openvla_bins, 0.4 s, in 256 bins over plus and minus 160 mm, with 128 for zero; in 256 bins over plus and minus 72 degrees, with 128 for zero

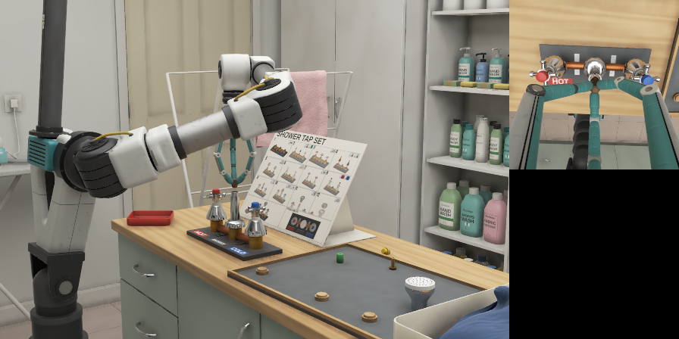R -54 26 1908, 0 98 18, 10 18 -98, 8, tips 0 -9 199, 10 5 199, -9 6 199. Base. Camera 1430, -1 -98 -18

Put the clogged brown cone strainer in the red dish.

85 120 167 128 133 128 0 128 128 128 128 128 128 128 128 128 128 128 128
